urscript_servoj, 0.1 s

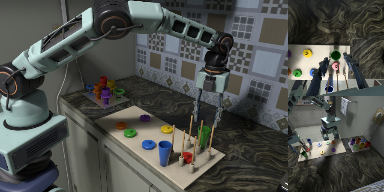R joints 77 54 41 66 -34 72 -34, 373 -519 142, 0 1 -100, -8 -100 -1, 60. Torso joints 391. Base. Camera -378 -642 560, 81 41 -42, 46 -89 2
servoj([1.3508, 0.9416, 0.7103, 1.1497, -0.5852, 1.2508, -0.5942])
rq_move(144)
set_torso([0.391])
set_base([0.000, 0.000, 0.0000])

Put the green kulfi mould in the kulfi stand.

servoj([1.3482, 0.9646, 0.6931, 1.1744, -0.5942, 1.2037, -0.5858])
